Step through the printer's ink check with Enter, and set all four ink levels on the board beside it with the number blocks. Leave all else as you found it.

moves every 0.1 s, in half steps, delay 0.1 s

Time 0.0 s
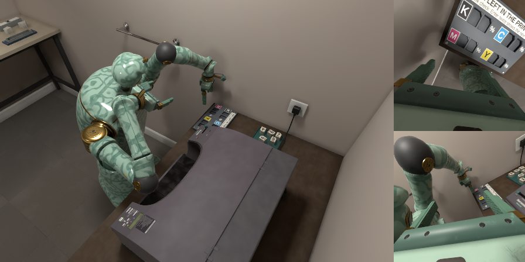C547 R462664462554530579574528439110e451698371 L514732533501600501467501406110e466638495

hold
R497496501 L497496501
R496488501e489486494 L497488501e496490501
R495478503e478474489 L497476501e493480502
R493468502e472466489 L497466501e492472504
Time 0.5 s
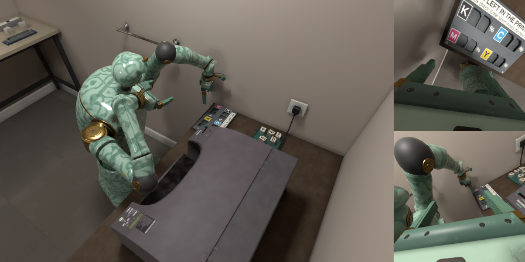C547 R462662462554529579574528439110e451697370 L514731533500600501467501406110e466637495

R496460501499500497500e471462493 L497460501499500497500e491468503
R497452501e472454495 L498452499e487464502
R497448501e472450495 L498446499e485464499
R497450501e473454498 L498450499e489466501
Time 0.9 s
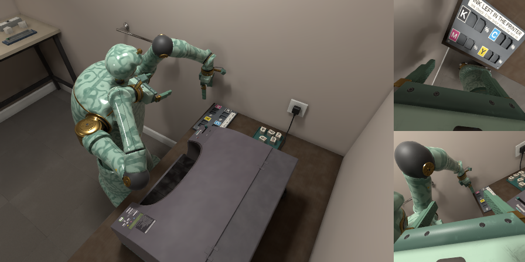C547 R461653463554529579574527439110e445688369 L513721533502600500467501405110e463630495

R498456499e475460498 L498456499e492464504
R498458499e475462498 L499458502e492466504
R498458499e477462499 L499458502e492468504
R499458502e479462499 L500460500e493468502
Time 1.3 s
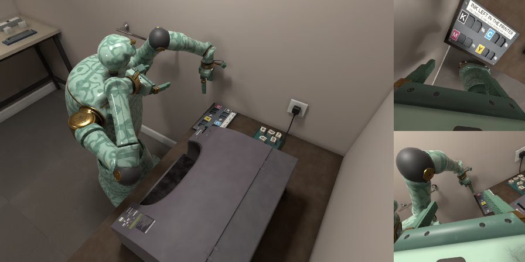C547 R461643463554529579574527439110e439679368 L513711533502600500467501406110e461623496

R499462502e477464499 L498462499e495468503
R497460501e477464499 L498460499e493466502
R498456499e479460501 L498456499e492464504
R500458500e479460499 L500458500e494466504
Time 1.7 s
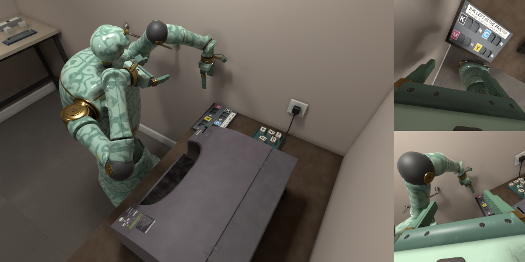C547 R461634463554529579574527439110e435670368 L513702533502600500467501406110e459616496

R500462500e479464499 L500462500e495468503
R500460500e481462500 L499460502e495468503
R500456500e481458500 L500456500e493466502
R498456499e481458500 L498458499e495466503
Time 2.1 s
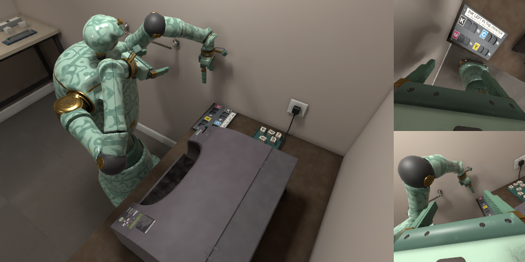C547 R461625463554529579574527439110e430662368 L513694533502600500467501406110e458608497

R500458500e481460500 L500458500500500500500e495466503
R500458500e483458501 L499458502e495468503
R500460500e485460501 L500460500e495470503
R500464500e485464501 L498464499e496470501
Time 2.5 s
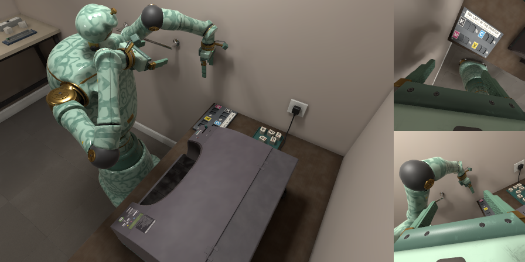C547 R461616463554529579574527438110e426653368 L513685533501600500467501406110e457601498

R500462500502500501500e483462501 L498464499e497470501
R500460500e483460501 L500460500500500500500e497468503
R500462500e485460501 L500462500e499468504
R502468501499500502500e484464499 L500468500e499470502
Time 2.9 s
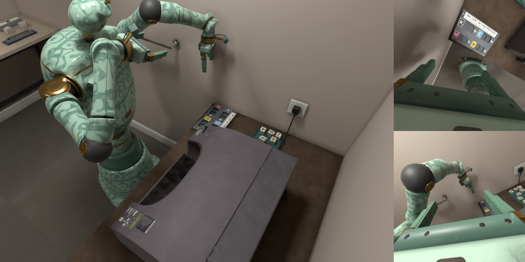C547 R461608463554529579574528439110e423644369 L513677533501600500467501406110e456594498

R502478501e484470499 L500478500e501476503
R501488498e489482496 L500488500e502486501
hold
hold
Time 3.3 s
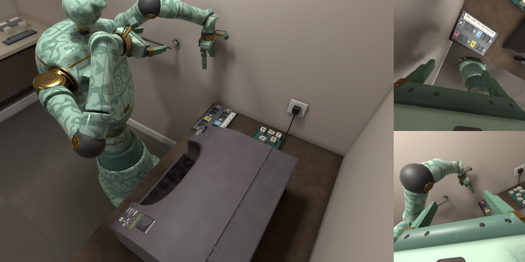C547 R462604462554530579574528439110e419638368 L514673533501600501467501405110e456589499

hold
L499496502500500500500
hold
B500500499
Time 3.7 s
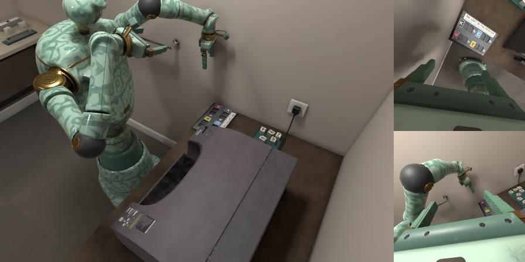C547 R462604462554530579574528439110e419638368 L514673533501600501467501405110e456589499

B502499496
B506498490
B509497484
B512495478
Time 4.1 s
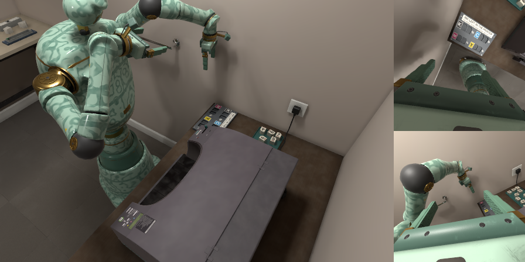C547 R462604460556530578573528437110e419638367 L516673529501600500465501406110e457589497

B514494472
B517493467
L498498499 B519492463
B522491460
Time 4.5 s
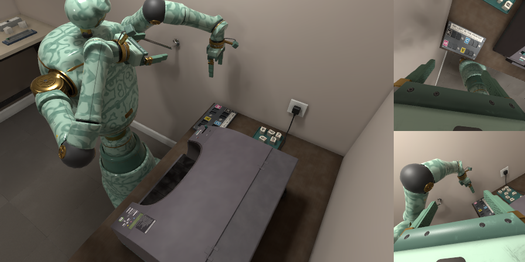C547 R465604447562530572567528431110e413638360 L524673512501600500457501410110e462589486

B523491456
B525490453
B526489451
B526489450
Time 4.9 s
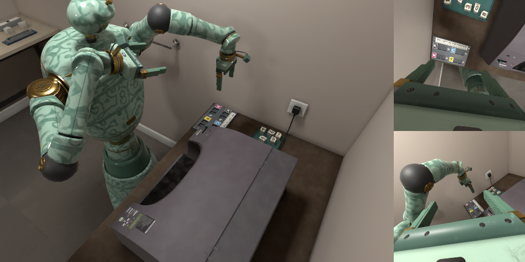C547 R466604431570530565558528424110e404638348 L533673488501600500447501415110e469589467

B526489450
B526489451
R499498502 B526489452
B525489453
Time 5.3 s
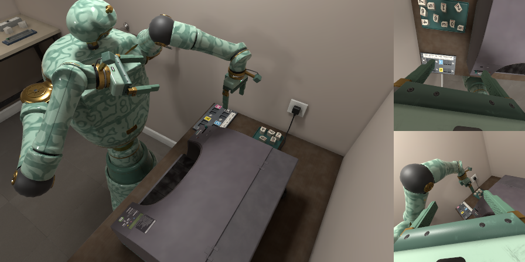C547 R465604407580530552545528415110e391638337 L540673452501600500434501425110e473589445

B523490455
B521491458
L497498503500500500500 B520492463
B518493467
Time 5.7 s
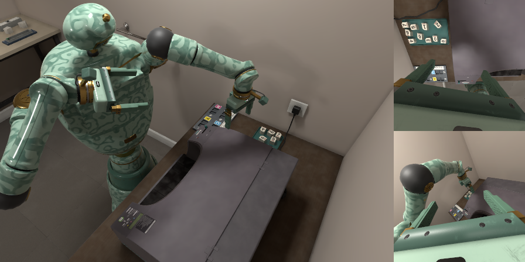C547 R461604388586530541533528410110e378638329 L541673423501600500424501435110e474589425

B515494472
B512495477
L499498502 B509496483
B506498489
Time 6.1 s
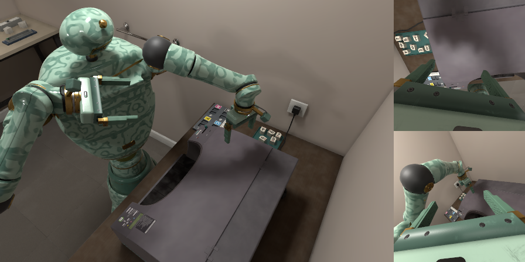C547 R458604378589530535527528408110e370638324 L540673407501600500420501440110e473589412

B502499495
hold
hold
hold
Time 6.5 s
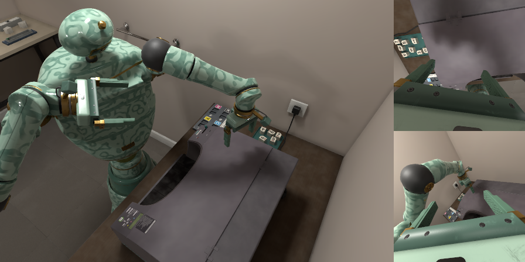C547 R457604376590530533525528407110e367638324 L540673403501600500419501442110e473590409

hold
R500510494499504502460 L524504510509506492460
R497520489499508504460 L548510522516514484460
R493534483499510508460 L557514525519518481460
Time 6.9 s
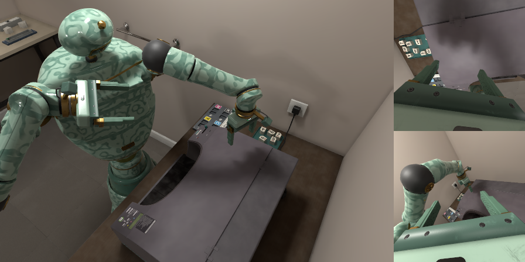C547 R457606375590530531523528407081e367638324 L543673405505600504417506445078e473591408

R490546480499512510460 L561514526521518480476e515528486
R485558474498516514460 L575512529525522475500e518534485
R482568471497518516470 L591514532531526470500e525544483
R481574468496518518500 L603514534533530469500e528558480
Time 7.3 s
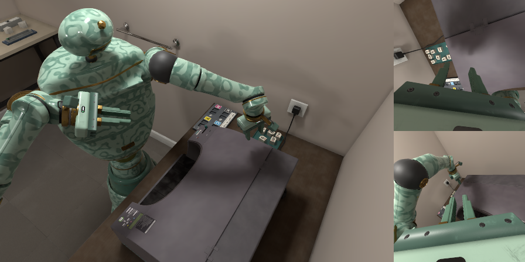C547 R454616370590538521510528405002e361640324 L558676411523595519412529461046e477597405

R480576466496518520500 L608512531535532469500e533560483
R480576466496518520500 L608512529537532470500
R477576467496518520500 L607512527537534472500
R477576467496518520500 L608512525537534472500
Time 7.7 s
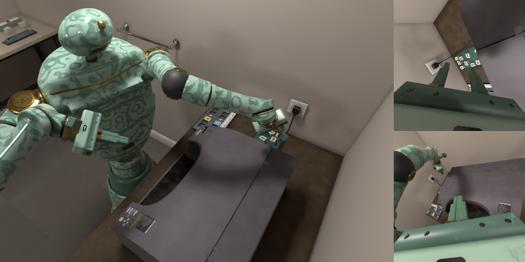C547 R450633362586551508494526404000e352643325 L581679417547581535415553493046e485610402

R477578467498518520500 L608512525538534473500
R477578467497516522500 L608514525540534475500
R475576467497516522500 L607516527539534477500
R475574467497516522500 L605518528539534477500e555582526
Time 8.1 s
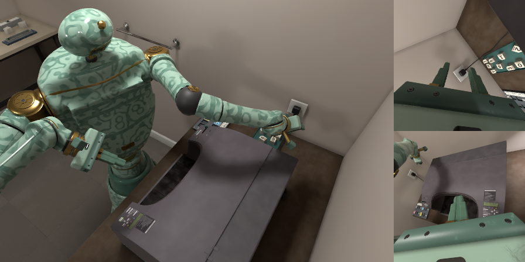C547 R446648356579562498480522405000e345645326 L601681421567562541426563525046e495627402

R475576469497516522500 L602518529541534478500
R475576469497516522500 L601514531542534480500
R477574467498516520500 L599512530542536480500
R475574467498516520500 L596510529542538480500
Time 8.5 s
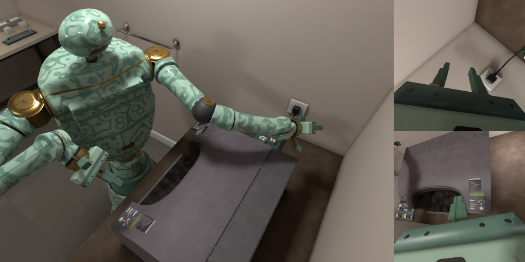C547 R440667347565574487464515408000e341648327 L626685428586536537448557564046e507645410

R475574469497516522500 L591510525542540482500
R476570471498514520500 L582508520540542486500
R477564474498514518500 L571510515540546488500
R478556476499512516500 L556510508540548492500
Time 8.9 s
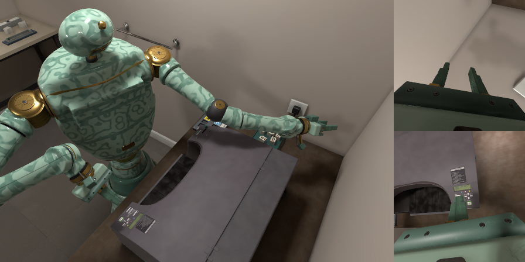C547 R435683340552583479452508413000e339650328 L644688432597517518476537590046e519661428

R482548479498510514500 L541514505539548498500
R485538482498508512500 L525512506533544502500
R487530487499508508500 L513510506530540504500
R490522491500506506500 L504506506524532504500
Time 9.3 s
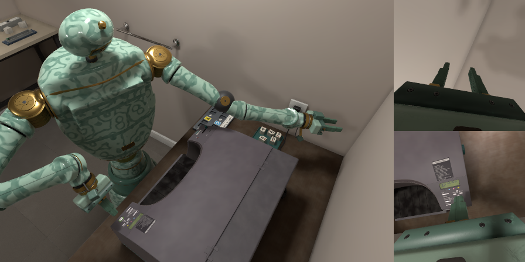C547 R432693336542587475445502416000e339653329 L652691433598515490508511599046e527667447

R494516494 L501506504520524504500
R497508497499502504500 L499502502514516502500
L497500501510512501500
R500498500500500500500
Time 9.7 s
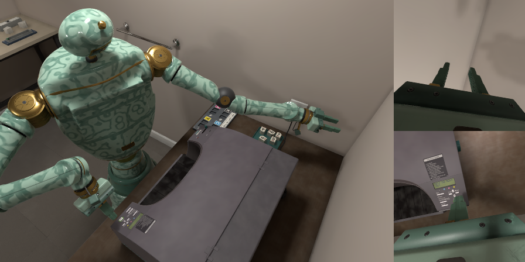C547 R430696335538588473443500418000e340654329 L652693434595520477523498597046e529668455

R500498500
hold
hold
R503506497 L497498501509508499500
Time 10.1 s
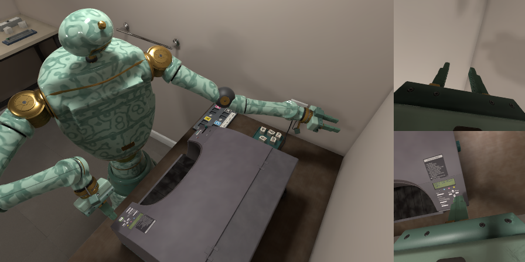C547 R431696335539588474443500418000e340654329 L652692434595521476525497597046e529669456

R508514494 L497498503520514498500
R513524492498498499500 L492498506529524495500e501510536
R516530490 L485498508538532493500
R513528492 L473502512545540492500
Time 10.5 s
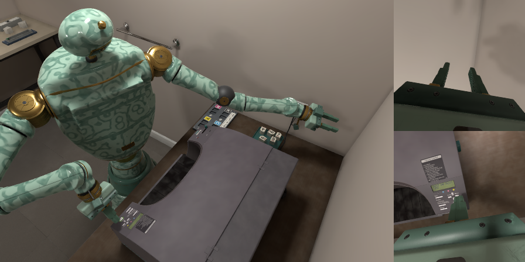C547 R433700333539588473444500417000e341655329 L651693434592523467537480591046e529670459

R510524495 L462504513547544490500
R508520496 L448510517548546488500
R505516497 L432516520545544490500
R503508499 L420522526544542493500
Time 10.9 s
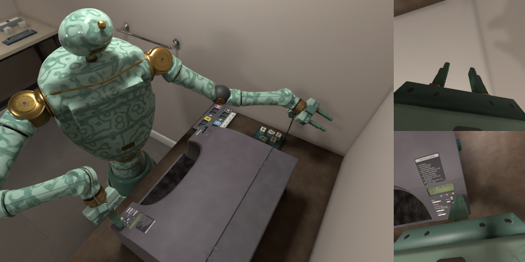C547 R435705331539588473444500417000e343658330 L641695437580532450560449562046e526677470

L408528529542540499500
L400532535542538501500
L397534540543536504500
L395536546542532507500
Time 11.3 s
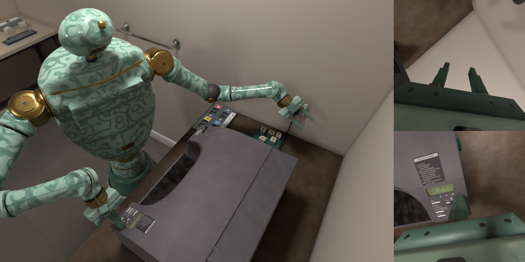C547 R435706331539588473444500417000e343659330 L621702444565549442572434524046e516687486

L395534550541530509500
L395532552541532509500
L396532554543532510500
L398534555542534512500
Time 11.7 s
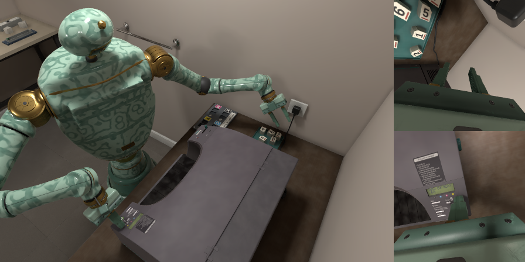C547 R435705331539588473444500417000e343659330 L601708453550568446576436491046e506689503

L398534555542536514500
L400532556539540515500
L400532556539540517500
L400532556538540519500
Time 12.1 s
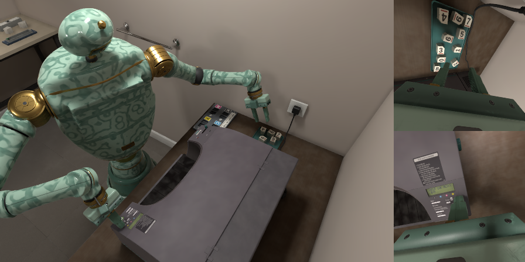C547 R435705331539588473444500417000e343659330 L576717466528588461572454449046e498685518

L400530556538540519500e474468546
L400528554536540518500e474470542
L405524553534536518500e475470538
L419518547531530514500
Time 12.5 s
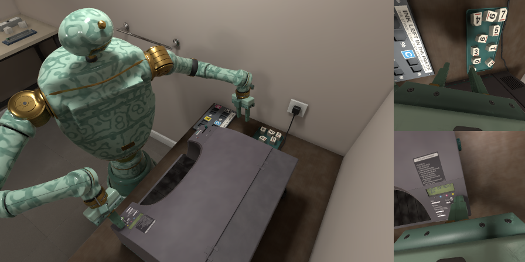C547 R435706331539588473444500417000e343659330 L555723477508598482557480420046e492678528

L437512538526524511500
L455508527519516506500
L470504520514508502500
L484500510
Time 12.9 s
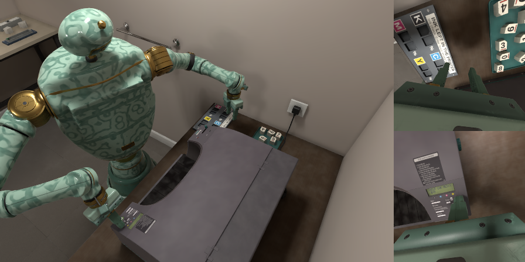C547 R435705331539588473444500417000e343659330 L543726484501600498544498410046e488673534

L494498504502502501500
hold
hold
R503510499502500501500 L500500500
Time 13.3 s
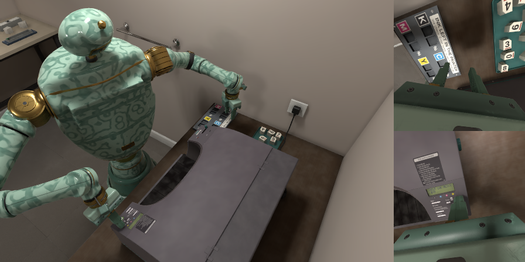C547 R435705331539588473444500417000e343659330 L541726485500600500543500410046e488672535

R505518497
R505514497
R503510499
R500504500
